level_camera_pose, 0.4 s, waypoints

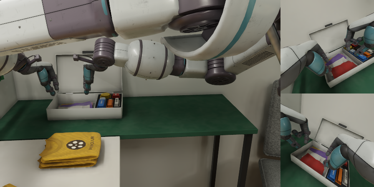R -236 383 1117, -27 95 15, -23 -21 95, 9, tips 21 37 153, 23 78 155, 9 55 92. L -375 385 1106, 30 94 17, -7 20 -98, 7, tips 22 -38 154, 24 -78 155, 9 -54 93. Base. Camera 519, 0 35 94, 100 1 0
R441596529473595515477479595009t500500500i500500500m500500500 L406596527530594517493520402007t500500500i500500500m500500500 B500500500

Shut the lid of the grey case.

R441590533480596518460475588032t500483500i498517500m500500499 L407595520527594522493524403021t500508500i499492500
